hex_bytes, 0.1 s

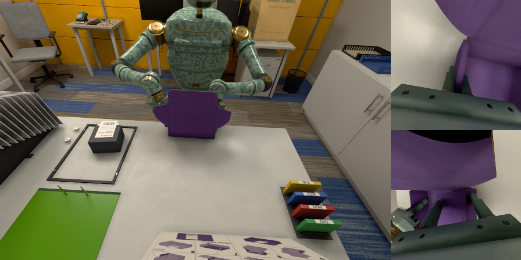R -89 570 674, 48 80 -36, -88 46 -14, 67. L 119 627 683, -3 86 -50, -100 -1 5, 9. Base. Camera 1409, 2 68 73, 100 -4 0

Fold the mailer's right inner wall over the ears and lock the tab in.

7DB8118417568217F163C800800800800800800FFF800800800
